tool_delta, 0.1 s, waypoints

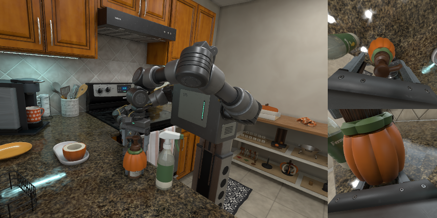R -95 457 695, 17 36 -92, -98 0 -19, 57. L -98 331 692, 0 100 0, -91 0 41, 94. Base. Camera 480, 2 23 97, 100 -8 0

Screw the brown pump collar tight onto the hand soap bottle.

R500500500500499501491 L500501499500500424500 B501500500
